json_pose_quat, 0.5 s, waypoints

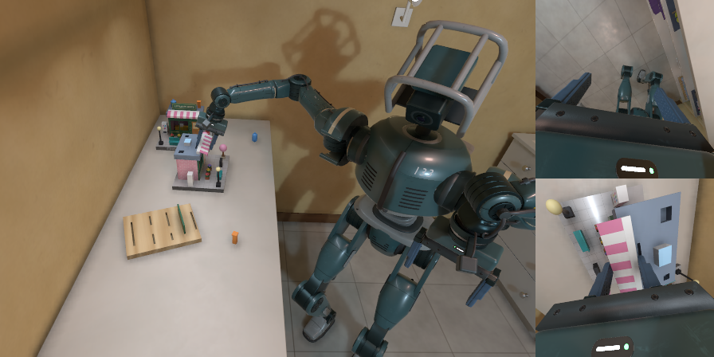R 213 -705 925, 22 -22 -95, 65 -70 31, 44. L 360 211 1110, 0 0 -100, 0 -100 0, 110. Base. Camera 898 208 1624, -61 -51 -60, -68 73 7
{"right": {"position": [0.213, -0.705, 0.925], "rotation": [0.142, 0.919, 0.363, 0.061], "gripper": 0.044}, "left": {"position": [0.360, 0.211, 1.110], "rotation": [0.000, 1.000, 0.001, 0.000], "gripper": 0.110}, "base": [0.000, 0.000, 0.000]}

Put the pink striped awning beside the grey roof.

{"right": {"gripper": 0.056}, "left": {"position": [0.359, 0.211, 1.109]}, "base": [0.001, 0.000, 0.000]}
